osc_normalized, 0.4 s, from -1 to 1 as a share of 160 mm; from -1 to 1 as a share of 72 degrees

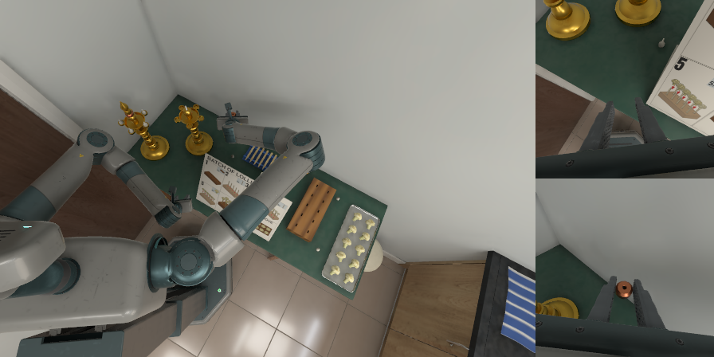R 736 -332 226, 77 2 -64, 2 -100 0, 31. L 370 -88 86, 50 4 -87, 8 -100 0, 39. Base. Camera 51 -370 1227, 33 -10 -94, -6 -99 9

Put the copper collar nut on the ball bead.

[-0.080, 0.425, 0.395, -0.003, 0.006, -0.197, 1.00, -0.001, 0.002, 0.000, 0.000, 0.000, 0.000, 0.40, 0.000, 0.000, 0.000]
